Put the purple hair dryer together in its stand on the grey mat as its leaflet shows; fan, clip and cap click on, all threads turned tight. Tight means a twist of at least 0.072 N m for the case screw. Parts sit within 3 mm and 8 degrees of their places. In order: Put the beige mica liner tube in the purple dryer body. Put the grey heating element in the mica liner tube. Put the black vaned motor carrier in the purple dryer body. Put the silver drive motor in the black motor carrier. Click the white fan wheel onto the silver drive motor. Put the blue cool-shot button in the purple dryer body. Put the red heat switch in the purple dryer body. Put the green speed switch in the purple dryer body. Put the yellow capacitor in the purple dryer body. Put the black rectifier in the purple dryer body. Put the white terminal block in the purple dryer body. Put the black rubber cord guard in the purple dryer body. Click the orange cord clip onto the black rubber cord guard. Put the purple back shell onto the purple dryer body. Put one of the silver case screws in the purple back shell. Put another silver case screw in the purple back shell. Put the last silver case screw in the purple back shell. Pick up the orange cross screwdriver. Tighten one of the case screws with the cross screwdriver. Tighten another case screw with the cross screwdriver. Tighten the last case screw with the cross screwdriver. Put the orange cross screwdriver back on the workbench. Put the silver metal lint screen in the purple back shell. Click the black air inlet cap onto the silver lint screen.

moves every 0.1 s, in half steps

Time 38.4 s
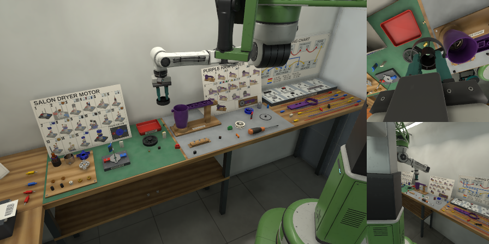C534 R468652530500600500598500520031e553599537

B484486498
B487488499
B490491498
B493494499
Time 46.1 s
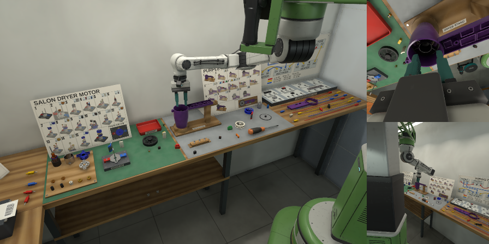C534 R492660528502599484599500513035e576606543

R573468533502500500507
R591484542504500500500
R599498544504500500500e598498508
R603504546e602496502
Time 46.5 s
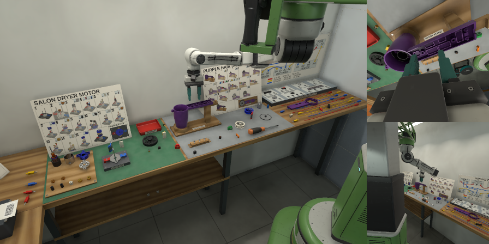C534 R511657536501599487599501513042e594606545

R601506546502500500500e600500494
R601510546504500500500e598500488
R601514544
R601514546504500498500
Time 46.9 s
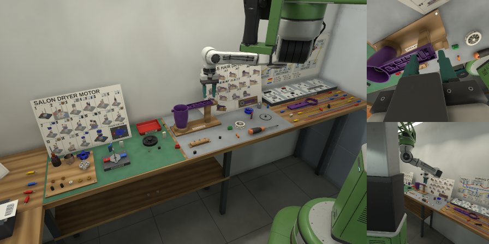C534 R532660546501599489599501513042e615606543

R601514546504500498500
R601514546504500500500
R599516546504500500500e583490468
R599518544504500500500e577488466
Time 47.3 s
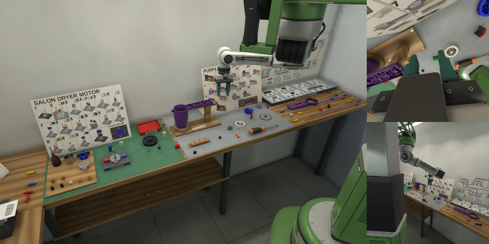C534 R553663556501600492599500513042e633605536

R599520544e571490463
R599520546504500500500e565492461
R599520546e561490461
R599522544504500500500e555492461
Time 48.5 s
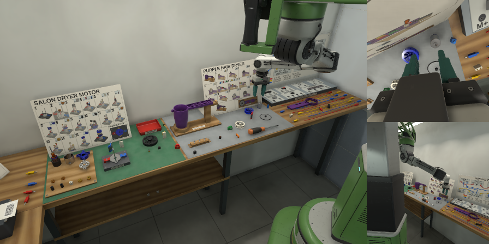C534 R613679583500600499599501513042e662602515

R536522515
R516510508
R504502502502500500500
hold
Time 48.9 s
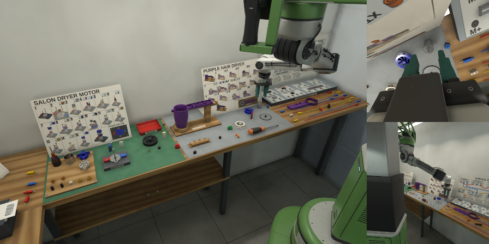C534 R617682585500600500599500513042e662603514

hold
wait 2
R498498498
hold
hold
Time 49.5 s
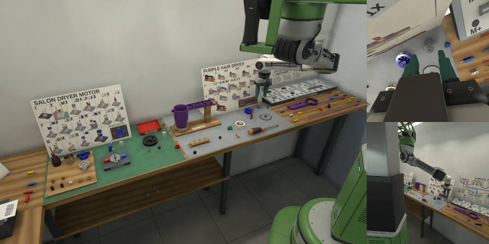C534 R617682585500600500599500513042e662603514

R500500500
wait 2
R502520498e498504502
R504542496e492514500
R502552498e488522498
R500550498
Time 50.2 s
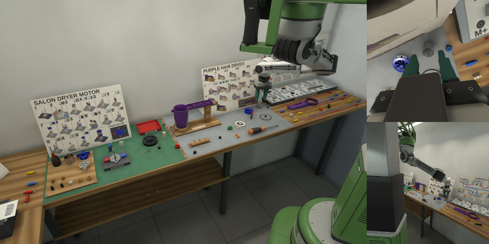C534 R617689584500600500599500513042e660606514

R500540500
R500526498
R502512500
hold
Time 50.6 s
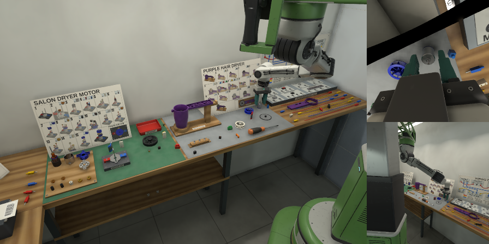C534 R617695584500600500599500513042e659609514

hold
R498498500500500500460
R500500500500500500460
R500500500500500500460
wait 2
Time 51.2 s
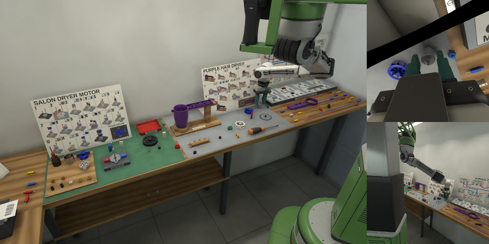C534 R617695584500600500599500513032e659609514

R500498500500500500468
hold
hold
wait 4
R496470498500498500500
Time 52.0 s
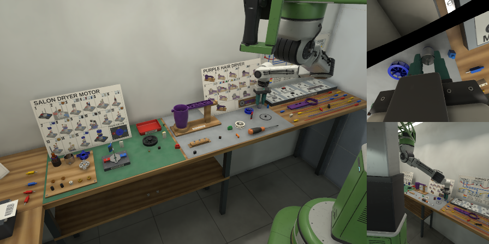C534 R617694584500600500599500513026e659609514

R488440494
R468420485500496500500e518464506
R447418475500494500500e512466510
R429422467500494500500e502472516
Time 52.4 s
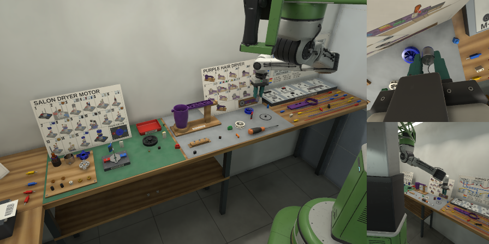C534 R609678580500600500599500517026e662603515

R417432462498494500500e492482520
R411444460e485486526
R407452458498494500500
R405458458500494500500
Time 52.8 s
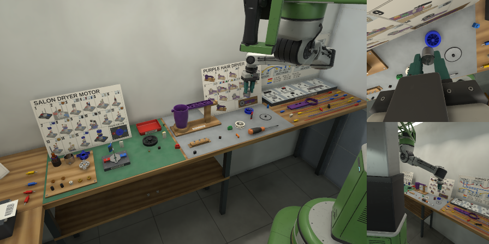C534 R590667572500600500598500521026e659599520

R401462458500494500500
R401466456500494500500
R401470454e449500545
R399472454500496502500e443502545
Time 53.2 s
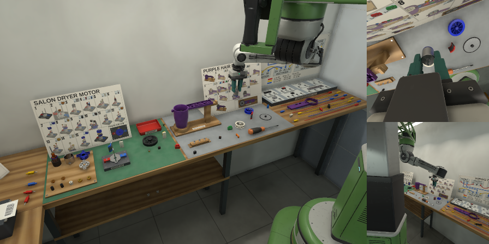C534 R569660562501600500597499524026e650600528

R399474454498494502500e435504545
R399476454498494500500e427500547
R399480456500494500500
R399482454500494500500
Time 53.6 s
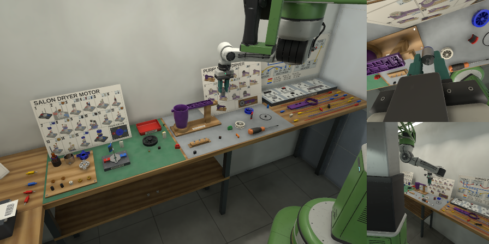C534 R548655553500600500596500528026e635600538

R399482454500494500500
R397484454500494500500
R397486454500494502500e401496530
R397488454500494502500
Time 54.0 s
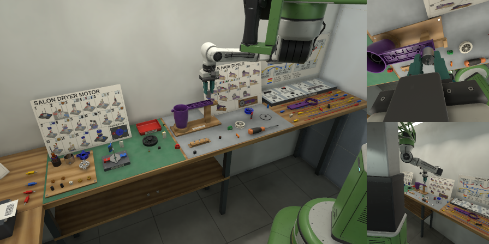C534 R526652543500600500595500532026e614601545

R399488454500494502500
R397492452500494500500
R397494454
R399498454500496502500e394496496
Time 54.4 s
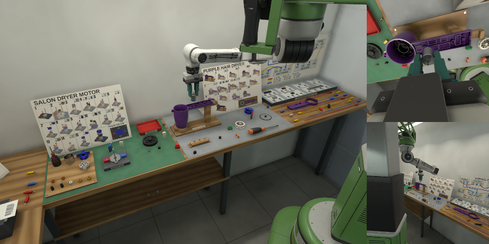C534 R504651533501600500594499535026e591601547

R403502456500494502500e402492492
R423508466
R446512477500496502500
R472514489500498502500
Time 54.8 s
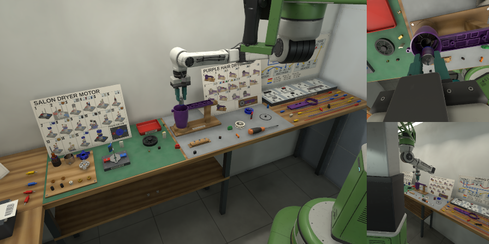C534 R490653526500600499592500539026e574600545

R492514496
R502510500
hold
R500500500
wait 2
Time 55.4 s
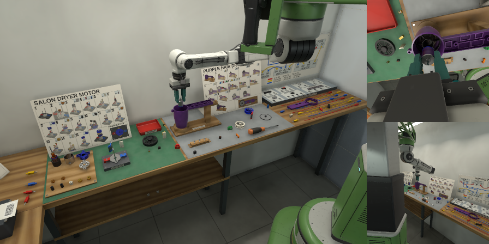C534 R489655526500600500592500539026e573601544

R500520500
R500542502
R500548502
R502536500e502514494
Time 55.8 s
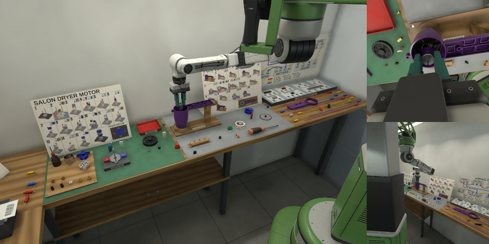C534 R489661527500600499592500539026e574605543

R502530498e502508496
R500524500
R500524500
R500522500
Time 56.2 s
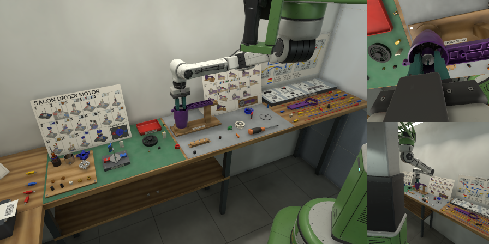C534 R489667527500600500592500538026e574607542

R500522500
R500520500
R502512500
R502504500
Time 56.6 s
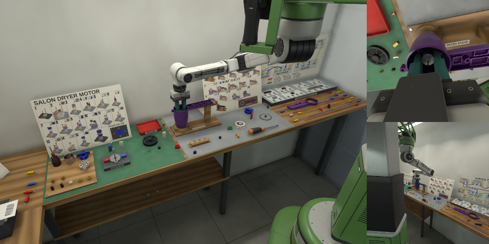C534 R489671527500600500592500539026e574609541

hold
hold
R500498500500500500510
R500498500500500500508
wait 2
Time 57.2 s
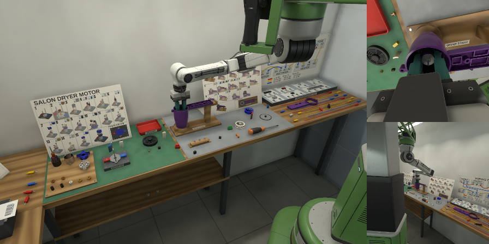C534 R489671527500600500592500539032e574609541

R500500500
hold
R500494498
R500462498
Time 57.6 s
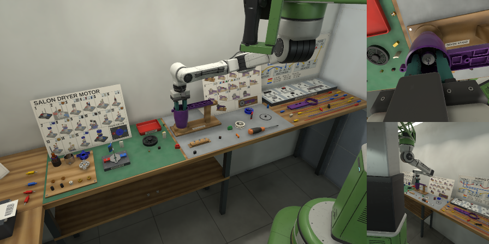C534 R489670526500600500592500538034e574609541

R506428500e502466518
R536426505e530466523
R570444507e564480523
R596470508e592496516
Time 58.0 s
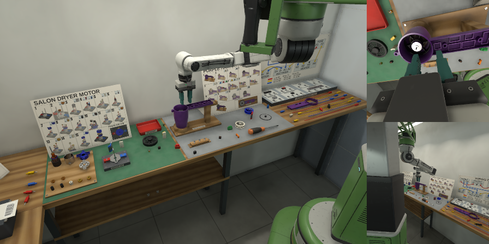C534 R499657527500600500592500539034e581604545

R608492508500500500486e606506506
R612506508e612510498
R612514508e612510490
R612520508
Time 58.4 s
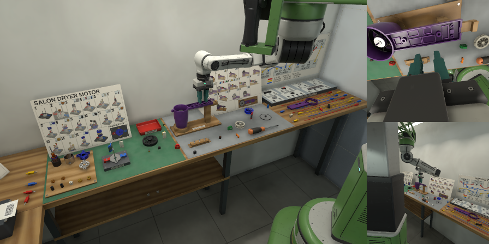C534 R522658529499600500592501539021e604605545

R610524508
R608530508
R606534508e607500460
R604538508e605494456
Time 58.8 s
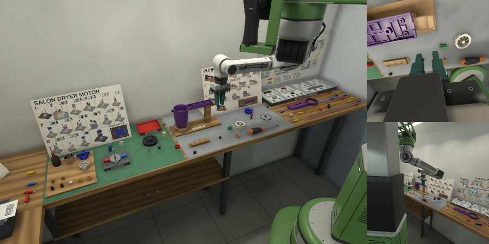C534 R545665531499600500592501539020e628607538

R604542508
R600550508
R596556508
R586566508
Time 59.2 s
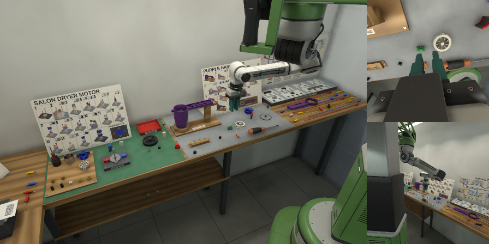C534 R566676533499600500592501538020e649606526

R574572505
R548568503
R526554501
R510530500
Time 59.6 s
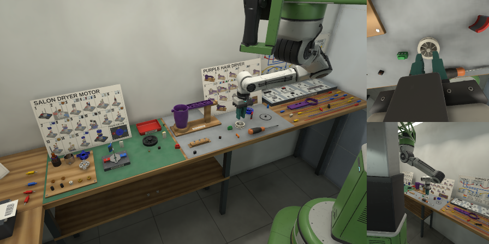C534 R575689534500600500592500539020e656609517

hold
hold
hold
R498522500
R500542498
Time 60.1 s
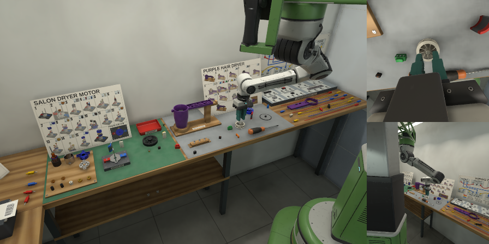C534 R575693533500600500592500538020e656610516

R500542498500500498500e490516498
R500528500e492508502
R500514500
hold
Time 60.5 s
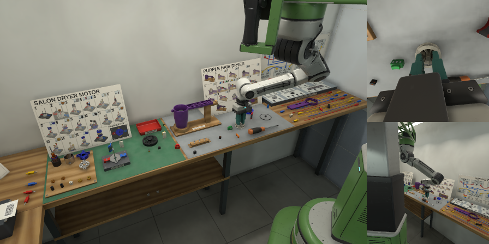C534 R575698533501600500592500539020e654613516

hold
R500500500500500500480
hold
hold
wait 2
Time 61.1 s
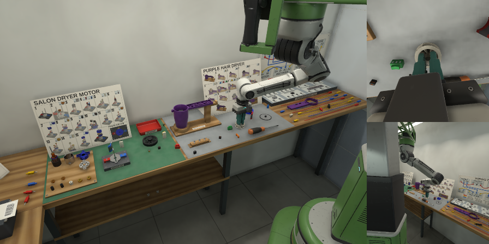C534 R575698533501600500592500539010e654613516

hold
hold
hold
R496470498
R492440498
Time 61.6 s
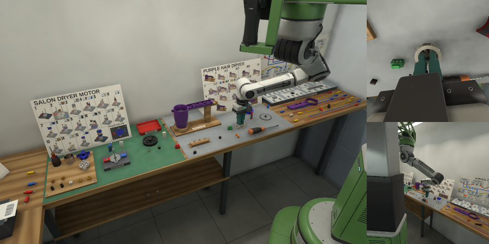C534 R574696533500600500592500539009e654612517

R480416498
R464406497
R444408495
R430416493e447484557
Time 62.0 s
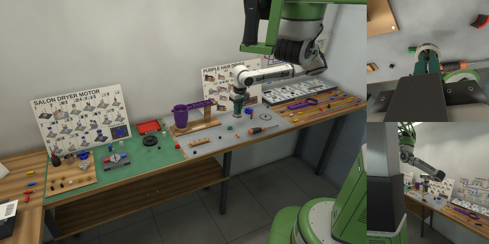C534 R567677533500600500592500539009e651607523

R418428494e429490561
R410436492e417498560
R404446490e407502556
R400452490e399498554
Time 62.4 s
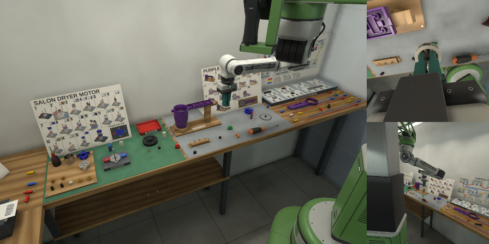C534 R549663531501600500592499539009e634606536

R398458492e393498546
R396464490e391498538
R394472490e389494532
R392478490e386490524
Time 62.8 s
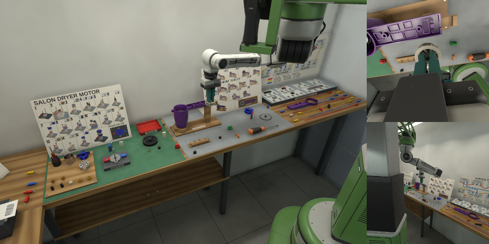C534 R527656529501600500592499539009e611605544

R392484490e390490516
R396492490e394494506
R418504492e420500500
R446514495e450504495
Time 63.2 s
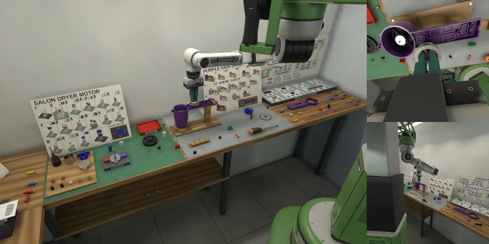C534 R506654527501600500592499538009e589603546

R474518499e478508494
R492516500e496508496
R500510500e502504498
hold
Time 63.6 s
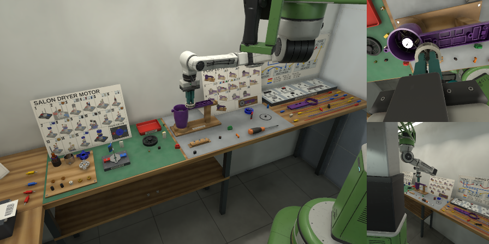C534 R502657526501600500592500539009e586604545

R500500500
hold
hold
R478502500
R452504501
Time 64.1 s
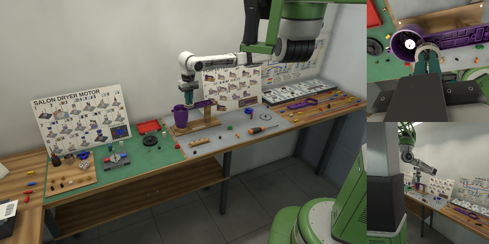C534 R499658526501600500592500539009e584604545

R438506501500500502500
R442508503
R462516503
R486524500
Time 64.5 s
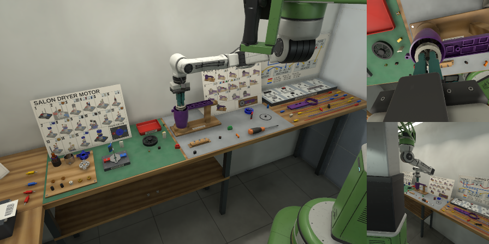C534 R489661527500600500592500539009e574604543

R500524500
R502522500e502504500
R500514500
hold
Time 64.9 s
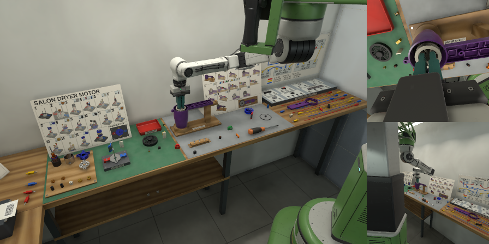C534 R489664527500600500592500538009e574606543

hold
hold
R500500500500500500510
R500500500500500500506
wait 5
R500496500
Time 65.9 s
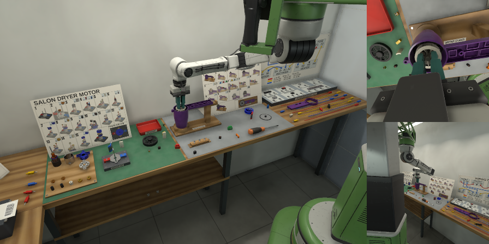C534 R489665527500600500592500538015e574606543

R500494500500500500521
hold
hold
hold
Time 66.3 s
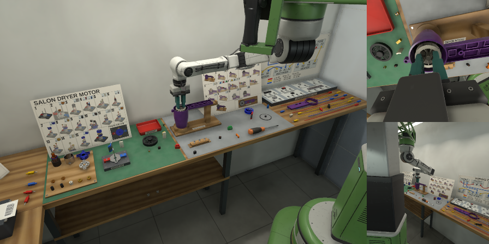C534 R489664527500600500592500538026e574606543

hold
hold
hold
R500506500
R500512500
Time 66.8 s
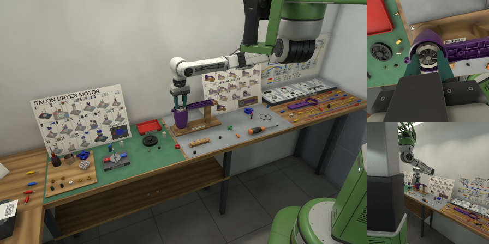C534 R489664527500600500592500538036e574606543

R500514500
R502516498
R502520498
R502524498
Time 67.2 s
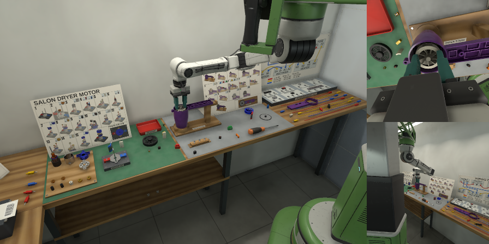C534 R489665527499600500592500538036e574606542

hold
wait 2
R500502498
R504480500
R524456508500494500500
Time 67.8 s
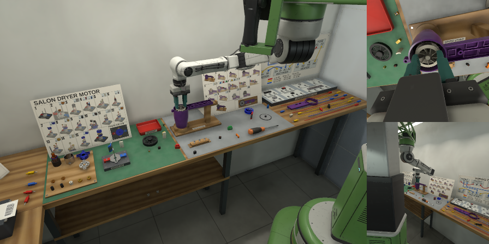C534 R490662527500600500592500539036e574606543

R548444521500488500500e548468523
R577458530500484500500e576474522
R595478538500482500488e598484518
R605494540500482500500e608492510
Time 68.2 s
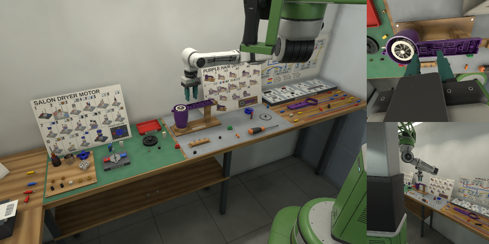C534 R507655534499600500587500549036e589601547

R607504542500482500500
R607510542500482498500
R605512542500482498500
R605516542500480498500e604488482
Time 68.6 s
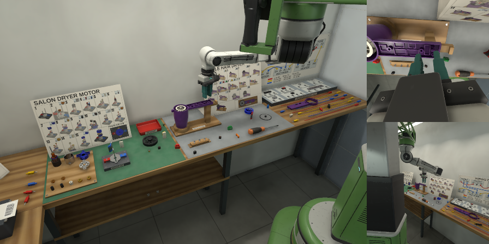C534 R529657543500600500579500561024e612601546

R605518540500480500500e604484476
R605520540500482500500
R605522542500482498500
R603524542500482498500
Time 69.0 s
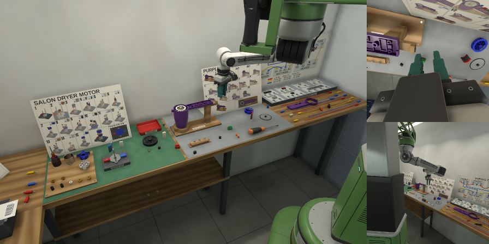C534 R551662552500600500570500571024e634598539

R603524542500482500500
R603526540500482500500
R603526542500482500500e569476459
R603528540500482498500
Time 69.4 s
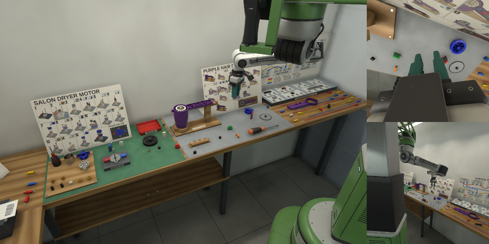C534 R573667561500600500560500580024e650595530

R603530540500482498500
R603530540500482500500
R603530540500482500500
R603532540500482500500
